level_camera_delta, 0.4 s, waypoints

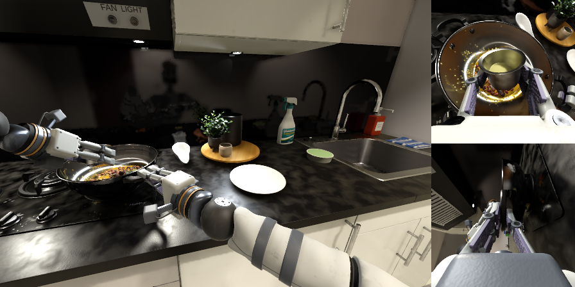R -171 228 382, -77 0 63, 0 100 0, 11. L -331 206 435, 19 62 76, 97 -22 -7, 57. Camera 344, 0 34 94, 100 0 0

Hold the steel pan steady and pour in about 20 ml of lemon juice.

R500500500500500500489 L497476504529500518491
